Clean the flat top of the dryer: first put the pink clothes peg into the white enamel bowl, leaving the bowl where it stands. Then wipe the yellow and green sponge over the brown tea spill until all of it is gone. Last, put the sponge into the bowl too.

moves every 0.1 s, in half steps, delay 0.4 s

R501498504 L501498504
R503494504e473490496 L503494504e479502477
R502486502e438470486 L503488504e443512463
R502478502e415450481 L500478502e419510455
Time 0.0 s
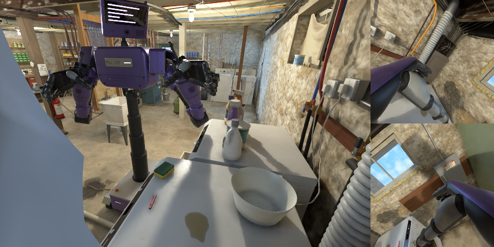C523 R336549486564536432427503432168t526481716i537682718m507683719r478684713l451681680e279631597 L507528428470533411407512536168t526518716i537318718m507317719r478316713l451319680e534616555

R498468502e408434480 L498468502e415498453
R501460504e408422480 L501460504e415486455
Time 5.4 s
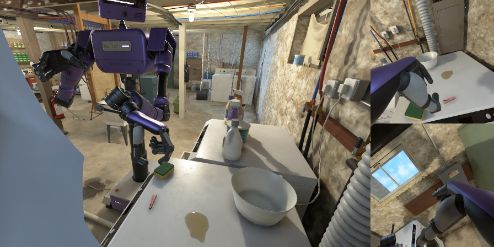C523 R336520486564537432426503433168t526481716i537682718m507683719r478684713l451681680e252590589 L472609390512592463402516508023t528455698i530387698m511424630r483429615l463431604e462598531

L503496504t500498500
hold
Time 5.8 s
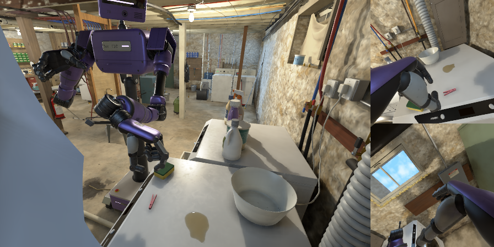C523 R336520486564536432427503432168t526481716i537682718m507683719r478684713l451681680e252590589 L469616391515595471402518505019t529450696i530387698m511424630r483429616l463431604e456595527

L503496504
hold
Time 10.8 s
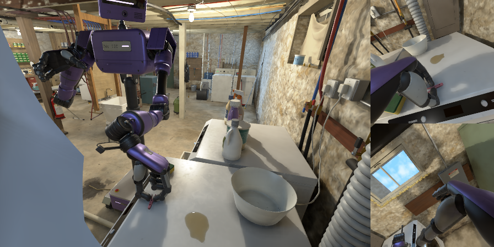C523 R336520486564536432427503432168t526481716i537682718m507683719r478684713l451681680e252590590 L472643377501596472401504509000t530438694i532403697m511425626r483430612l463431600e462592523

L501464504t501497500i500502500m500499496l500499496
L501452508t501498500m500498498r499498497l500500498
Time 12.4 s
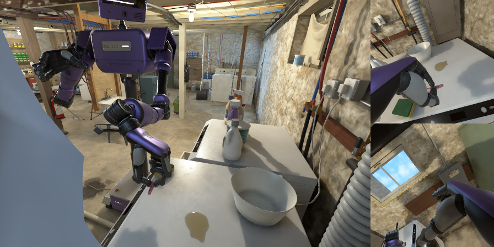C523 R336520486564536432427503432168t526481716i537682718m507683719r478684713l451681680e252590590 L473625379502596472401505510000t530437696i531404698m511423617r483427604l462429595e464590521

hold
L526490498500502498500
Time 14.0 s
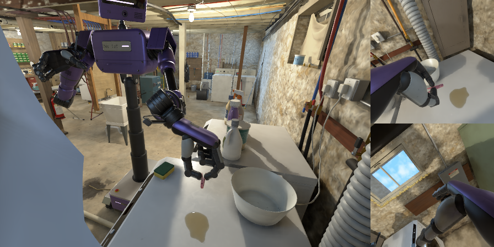C523 R336520486564536432427503432168t526481716i537682718m507683719r478684713l451681680e252590590 L527609373511596475403515516000t530437696i532404699m511423616r483427603l462429593e492583517

L606494492501506490500
L604500490499506490500
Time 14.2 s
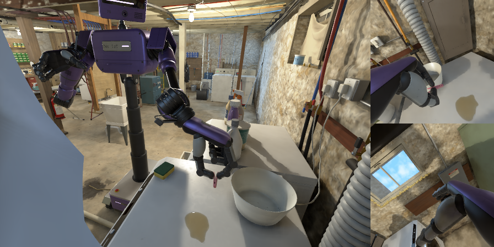C523 R336520486564536432427503432168t526481716i537682718m507683719r478684713l451681680e252590590 L538606371514596476403518518000t530437696i532404699m512422614r483427602l462428592e497580516

L600508492499504490500
L582530495499502494500
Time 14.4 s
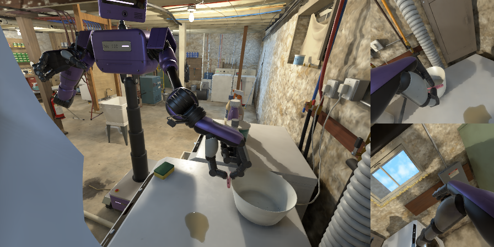C523 R336520486564536432427503432168t526481716i537682718m507683719r478684713l451681680e252590590 L550605370517596477404521520000t530437696i532404699m512422613r482426601l462428592e504577515

L560556496498502498500
L536576497496502501500
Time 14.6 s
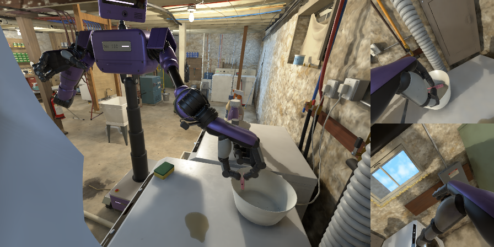C523 R336520486564536432427503432168t526481716i537682718m507683719r478684713l451681680e252590589 L562605368519596479406524523000t530437696i532404699m512422613r482426601l462428592e509574515

L520580501496502501500
L512578502496500501500
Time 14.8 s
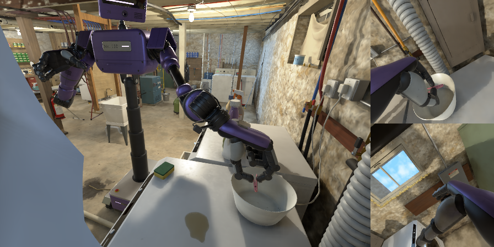C523 R336520486564536432427503432168t526481716i537682718m507683719r478684713l451681680e252590589 L573607367521596480406525525000t530437696i532404699m512422613r482426601l462428592e513570514

L510574503496500503500
L505558503
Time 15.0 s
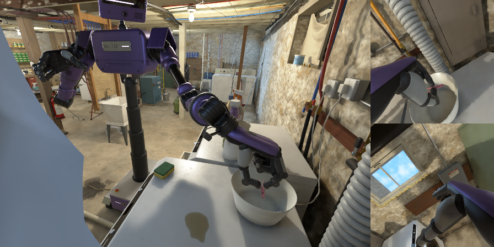C523 R336520486564536432426503432168t526481716i537682718m507683719r478684713l451681680e252590589 L579614366519596482406523526000t530437696i532404699m512422613r482426601l462428592e515568513

L501542506
L499534506
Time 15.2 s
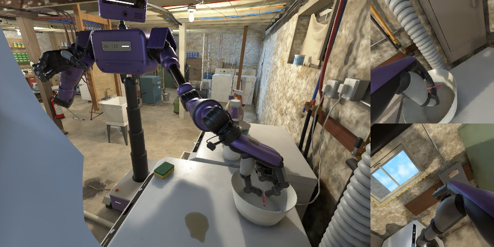C523 R336520486564536432427503432168t526481716i537682718m507683719r478684713l451681680e252590589 L581623365517597482406522527000t530437696i532404699m512422613r482426601l462428592e515568513

L499530506
L499516504498498500500
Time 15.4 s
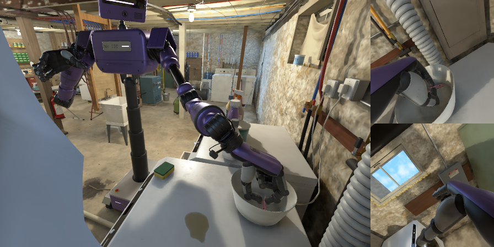C523 R336520486564536432426503432168t526481716i537682718m507683719r478684713l451681680e252590589 L582631365515597482406520527000t530437696i532404699m512422613r482426601l462428592e514568512

hold
L499498504i500504498
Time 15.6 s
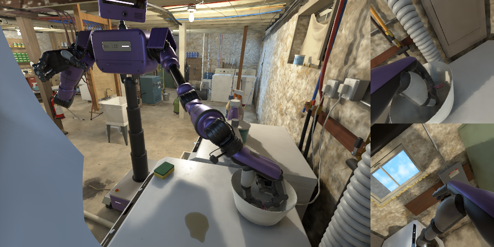C523 R337520486564536432427503432168t526481716i537682718m507683719r478684713l451681680e252590589 L583636365516597481406520527000t530437696i532404699m512422613r482426601l462428592e514568513

Lt500497499i500503499m500500502r500500501l501501501
Lt501497499m500501503r500501502l501501502
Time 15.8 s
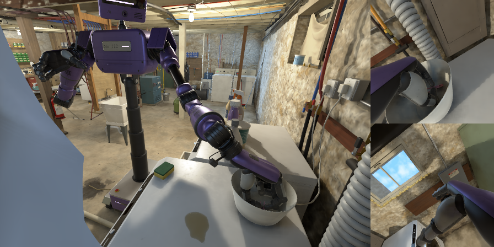C523 R336520486564536432427503432168t526481716i537682718m507683719r478684713l451681680e252590589 L583639365516597481406521527000t530437696i532404699m512422613r482426601l462428592e513569512

Lm500501504r500501503l501501503
L499500504r500501503
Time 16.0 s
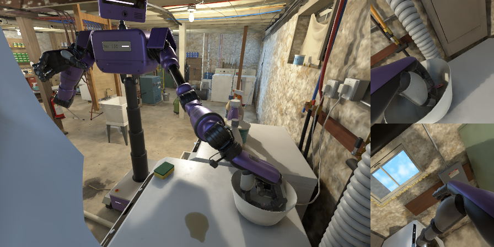C523 R337520486564536432427503432168t526481716i537682718m507683719r478684713l451681680e252590589 L583639365516597481406521526000t530437696i532404699m512422613r482426601l462428592e513569512

L499500504
Lm499500502l501500501
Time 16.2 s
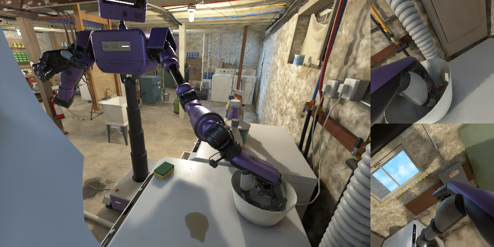C523 R336520486564536432427503432168t526481716i537682718m507683719r478684713l451681680e252590589 L583639365516597481406521526000t530437696i531404699m512423614r482426602l462428592e513569512

hold
hold
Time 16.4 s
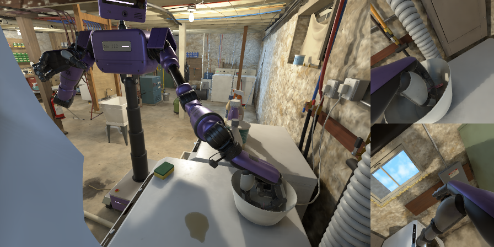C523 R336520486564536432427503432168t526481716i537682718m507683719r478684713l451681680e252590589 L583639365516597481406521526000t530437696i531404699m512424616r482427604l462429594e513569512

hold
L497496506t500498499i500502499
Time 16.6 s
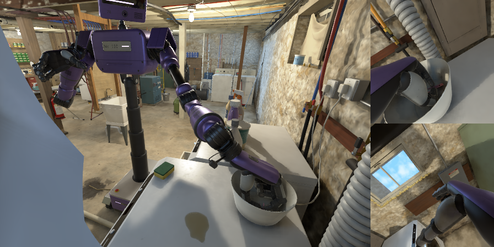C523 R336520486564536432427503432168t526481716i537682718m507683719r478684713l451681680e252590589 L582639365516597481406521526000t530437696i531404699m512424617r482428605l462429595e512569512

L491492507t500501500i500501500m500500499l500500499
L491488505t500502500i500498500m500500499l500500499
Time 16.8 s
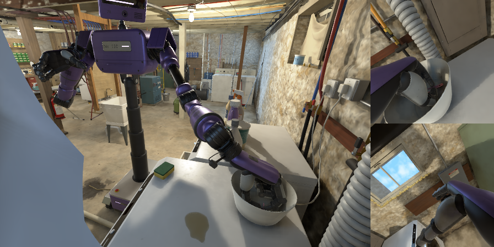C523 R336520486564536432427503432168t526481716i537682718m507683719r478684713l451681680e252590589 L582639365516597481406521526000t530437696i531404699m511424618r482428605l462429595e512569512

L493484505t500503500i500497500m501500500l501500500
L491468507500500498500t500504500i499495500m500500501l501500500e488476473
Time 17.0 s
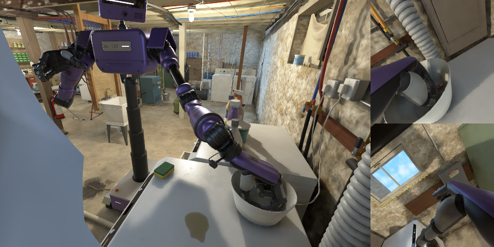C523 R337520486564536432427503432168t526481716i537682718m507683719r478684713l451681680e252590589 L582639365516597481406521526000t530437696i531404699m511424618r482428605l462429595e512569512

L489448508499500496500t500511500i498487499m500500504r500500503l501502504
L487422510499500496500t499511500i498485499r500499505l501503505
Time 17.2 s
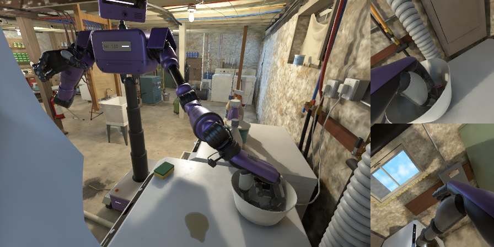C523 R337520486564536433427503432168t526481716i537682718m507683719r478684713l451681680e252590589 L581638365516597480406521526000t530438696i531404699m511424618r482428605l462429595e512569513

L483404508499500496500t500507500m500500504r500499506l501503505
L476398513501500494500m500500504r500500504l501500503
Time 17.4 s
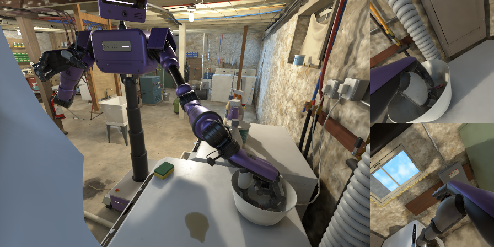C523 R336520486564536433427503432168t526481716i537682718m507683719r478684713l451681680e252590589 L580636365516597480406521526000t530439696i531402699m512424618r482428605l462429595e512570513

L465406521501500496500t500499500i500499500m499500508r500500503l501500503
L446432536502502500500r500501503
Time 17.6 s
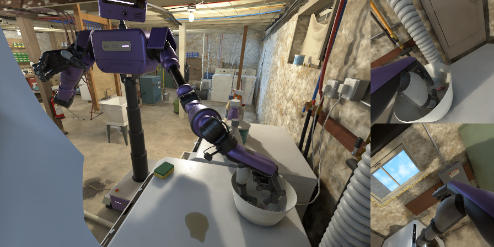C523 R337520486564536433427503432168t526481716i537682718m507683719r478684713l451681680e251590590 L579629366519596479406524526009t530445696i530395698m511424620r482428607l462431597e514571515

L428460550502506502500l501500503e485520510
L417484560502506502500m500499502r500501502e483532523
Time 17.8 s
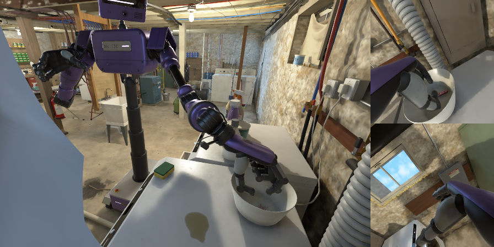C523 R337520486564536433427503432168t526481716i537682718m507683719r478684713l451681680e251590590 L577618366521595477407527525018t530450696i529387698m511424622r482427611l462433600e515572517

L414496564503506504500r500502502e475534522
L412504565503508508500e470532520
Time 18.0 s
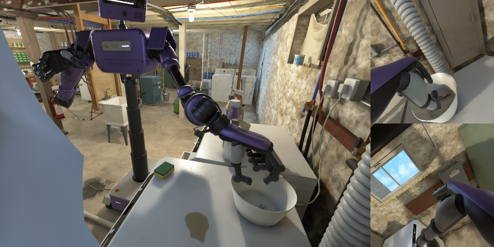C523 R337520486565536433427503432168t526481716i537682718m507683719r478684713l451681680e251590590 L572607369523594476408529525018t530449696i529386698m511424627r483427612l463432602e515573518

L412504563505508507500e470528518
L414506564505508505500e467524513
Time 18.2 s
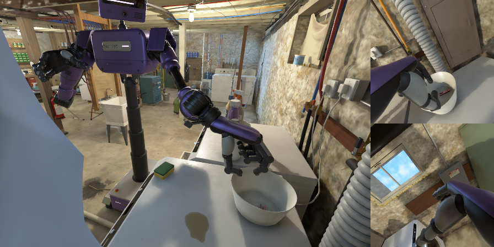C523 R337520486565536433427504432168t526481716i537682718m507683719r478684713l451681680e251590590 L563604375523594475409530528017t529449696i529386698m510424629r483428614l463432604e516578524

L412508565505506505500e465524513
L412510565505506507500
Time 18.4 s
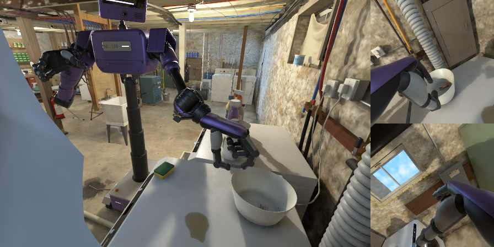C523 R337520486565536433427504432168t526481716i537682718m507683719r478684713l451681680e251590590 L553603382522594472409530530018t529449696i529386698m511424629r483429615l463432604e515584530

L412510563507508507500
L412510563505508505500e465522511
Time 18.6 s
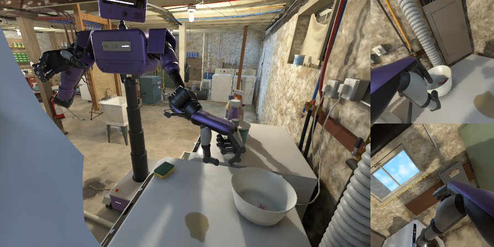C523 R337520486565536433427503432168t526481716i537682718m507683719r478684713l451681680e251590590 L543603389520594471410529533018t529449696i529386698m511424630r483430616l463432604e514589537

L412510565505508505500e467520513
L412510565505508505500e463520513
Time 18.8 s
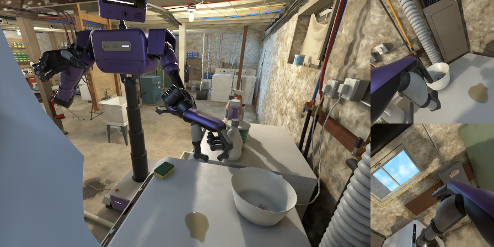C523 R337520486565536433427503432168t526481716i537682718m507683719r478684713l451681680e251590590 L533604396518594470411528535018t529449696i529386698m511424630r483430616l463432604e512593543

L412508565505508505500e461518511
L412510565505508505500e461518511
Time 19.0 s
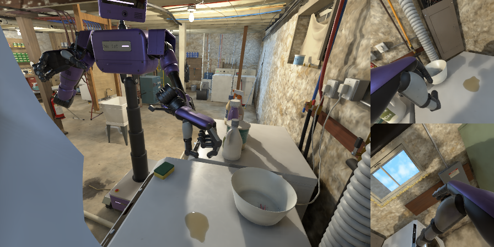C523 R337520486564536433427503432168t526481716i537682718m507683719r478684713l451681680e251590590 L523605403516594469411527538018t529449696i529386698m511424630r483430616l463432604e510597548

L412510565503508506500e461518511
L414510562503508506500e459518512
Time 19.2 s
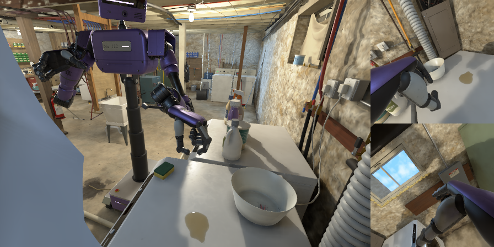C523 R337520486564536433427503432168t526481716i537682718m507683719r478684713l451681680e252590590 L513606410514594468412526540018t529449696i529386698m511424630r483430616l463432604e508600553

L421510559503508506500e461516507
L436508547505508505500e466510499
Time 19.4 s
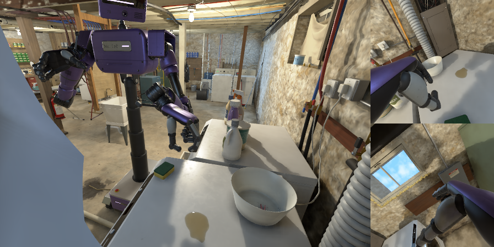C523 R337520486564536433427503432168t526481716i537682718m507683719r478684713l451681680e252590590 L503606417512594468413526543018t529449696i529386698m511424630r483430616l463432604e505603558

L456506532e470504488
L478502517505502503500e477500479
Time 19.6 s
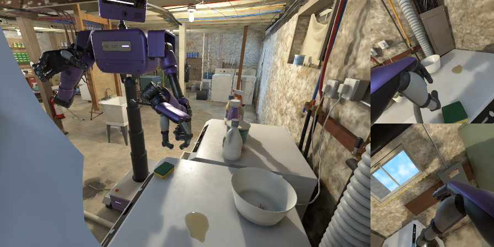C523 R336520486564536433427503432168t526481716i537682718m507683719r478684713l451681680e252590590 L493607424510594467414525545018t529449696i529386698m511424630r483430616l463432604e503606563

hold
hold
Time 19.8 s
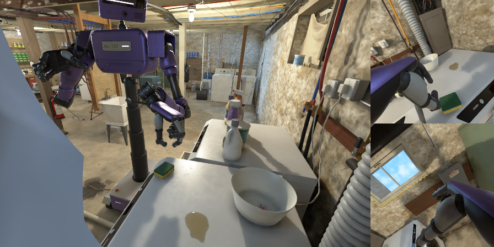C523 R336520486564536433427503432168t526481716i537682718m507683719r478684713l451681680e252590590 L485608430508594466415524547018t529449696i529386698m511424630r483430616l463432604e500608568

hold
L500500502
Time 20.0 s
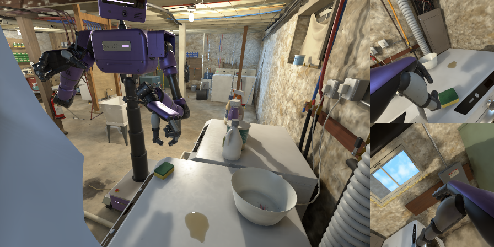C523 R336520486564536433427503432168t526481716i537682718m507683719r478684713l451681680e252590590 L481608433508594466416524548018t529449696i529386698m511424630r483430616l463432604e498609570

Lt500505505i500494507m500500507
Lt499523518i497471520m499497534
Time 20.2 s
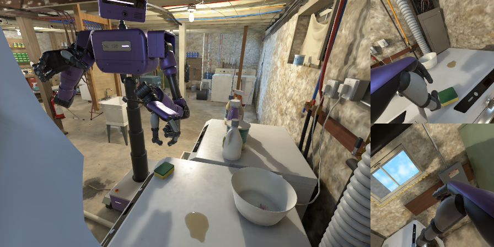C523 R336520486564536432427503432168t526481716i537682718m507683719r478684713l451681680e252590590 L480609433507594467416523548018t529449696i529386698m511424630r483430616l463432604e498609570

Lt498549522i506449521m497462572
Lt497558514i509446511m499408578
